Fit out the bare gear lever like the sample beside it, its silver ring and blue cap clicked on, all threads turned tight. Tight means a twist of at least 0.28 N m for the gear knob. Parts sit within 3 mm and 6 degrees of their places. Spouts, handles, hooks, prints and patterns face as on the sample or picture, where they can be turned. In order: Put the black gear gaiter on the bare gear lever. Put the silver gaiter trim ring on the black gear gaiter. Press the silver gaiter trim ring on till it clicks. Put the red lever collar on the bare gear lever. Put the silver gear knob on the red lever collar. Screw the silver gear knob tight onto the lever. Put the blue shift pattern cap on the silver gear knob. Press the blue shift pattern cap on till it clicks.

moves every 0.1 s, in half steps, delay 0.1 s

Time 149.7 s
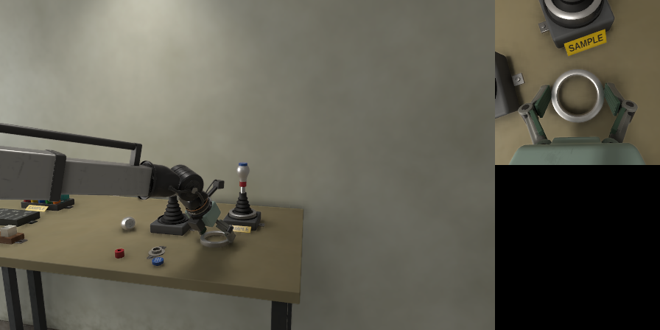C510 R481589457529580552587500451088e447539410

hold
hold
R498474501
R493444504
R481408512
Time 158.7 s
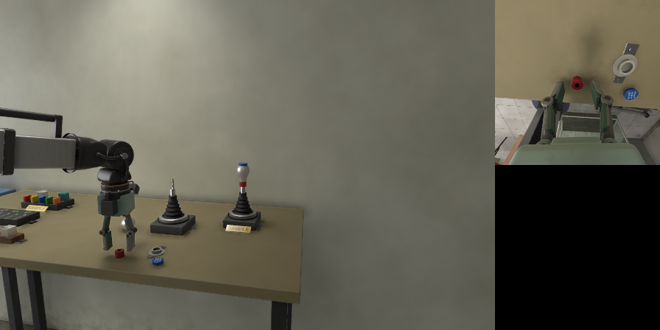C510 R421586431500600500600500494047e408525410

R500514500
hold
hold
R500500500500500500467
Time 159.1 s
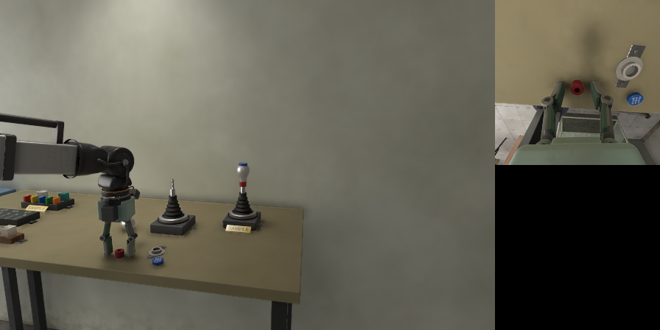C510 R421589431500600500600500494047e408527410

hold
hold
hold
hold
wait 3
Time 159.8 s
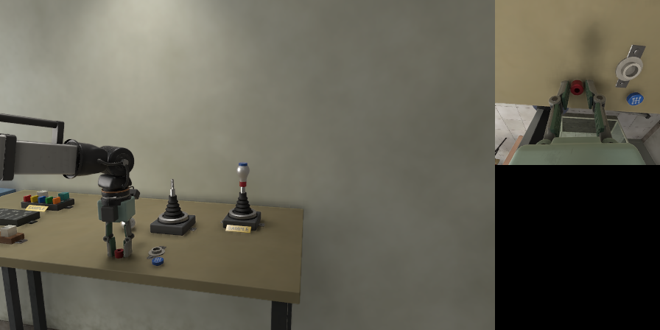C510 R421588431500600500600500494022e408527410

hold
hold
R501478502
R502452508
R511422526
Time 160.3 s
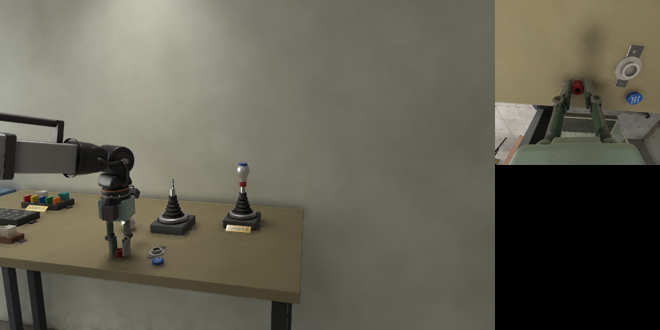C510 R422585431500600500600500494022e408525410

R522406548
R532400567
R539402580
R541408588
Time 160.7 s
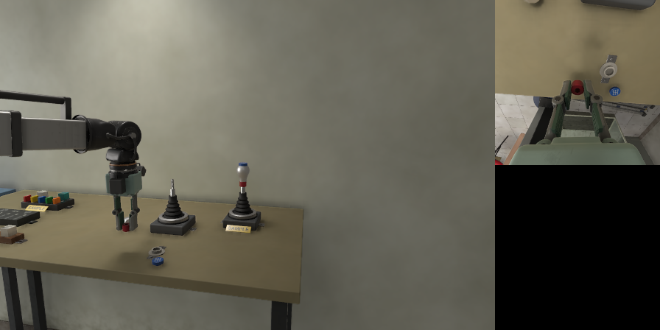C510 R425571439500600500600500494022e411515416

R545412593
R546418597
R547420598
R548426602
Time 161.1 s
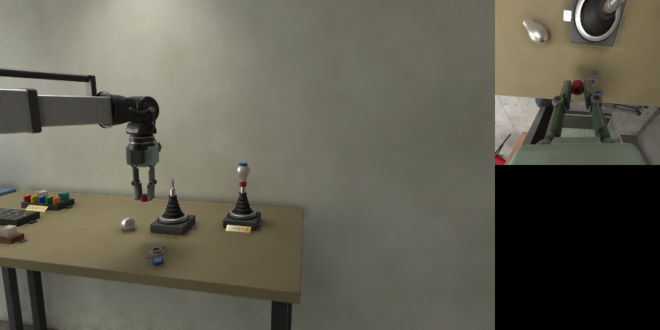C510 R433557454500600500600500494022e418502431

R548432604
R547446600
R543464593
R533488569
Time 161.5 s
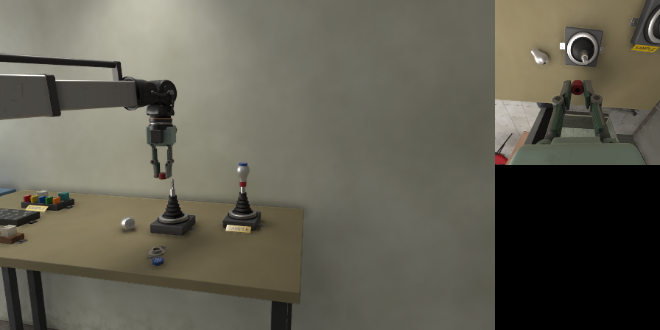C510 R441545473500600500600500494022e429490452

R520506542
R508512518
hold
R501504502
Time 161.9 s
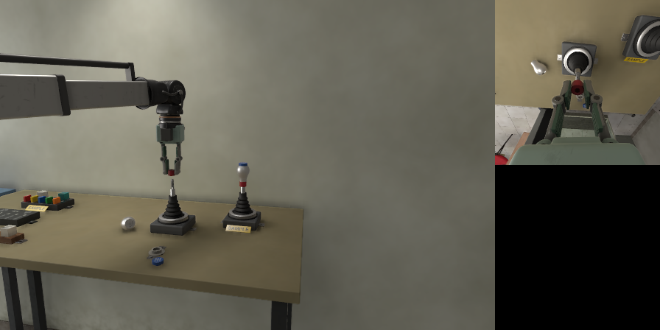C510 R444546479500600500600500494022e431491457

hold
hold
hold
R502506499
R502514499498500501500
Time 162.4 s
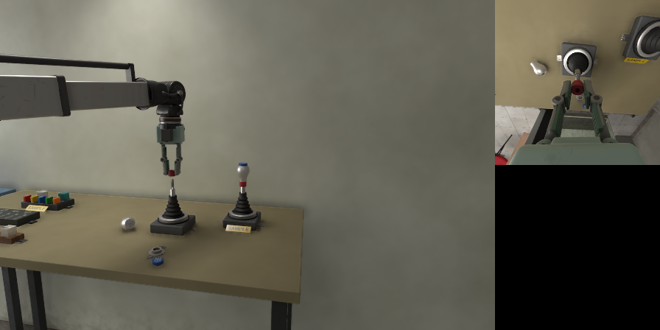C510 R444546479500600500600500494022e431491457

R502516499
R500514500
R500512500
R500512500
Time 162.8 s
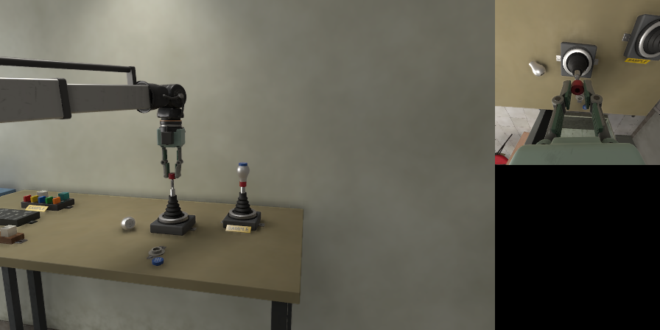C510 R444549479500600499600500494022e432493458

R500510500
hold
hold
hold
R500512500
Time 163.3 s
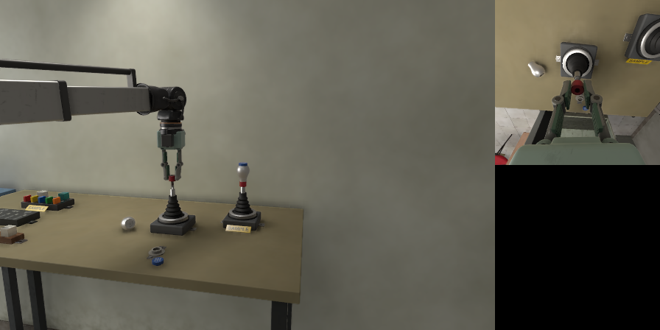C510 R444550479500600499600500494022e432495458

R500524500
R500534500
R500532500
R500524500
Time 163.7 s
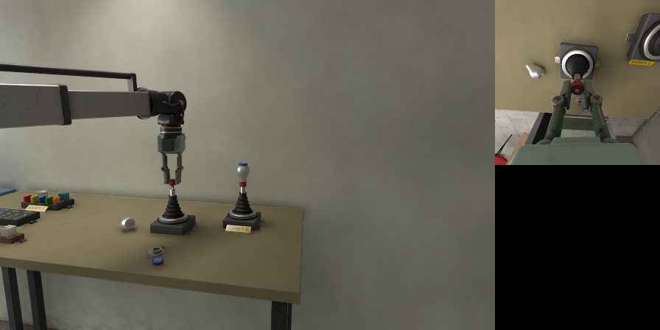C510 R444554479500600499600500494022e432497458

R500516500500500500521
hold
hold
hold
